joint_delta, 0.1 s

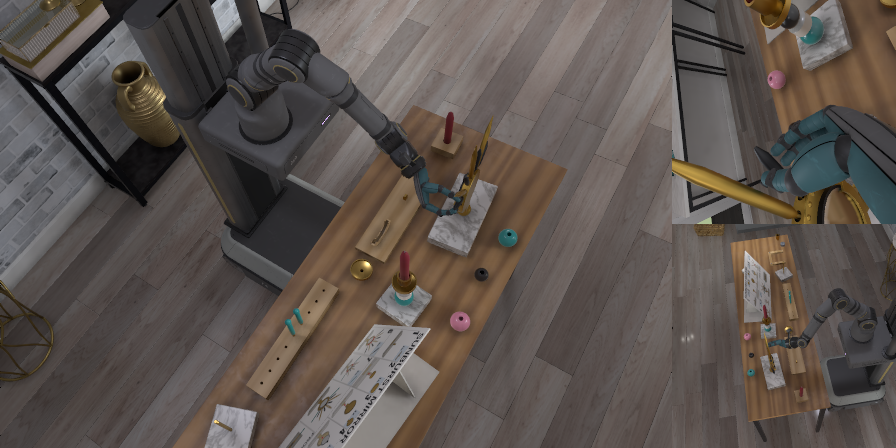R joints 9 36 19 114 40 -41 106, 623 8 936, 99 14 3, 11 -58 -81, 16, tips 12 25 106, 18 54 106, 3 54 105. Torso joints 538. Base. Camera 851 -629 2103, -33 34 -88, 83 55 -10

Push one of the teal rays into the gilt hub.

R508481505539485486521504t500497499i501501500m502501500 B500500500
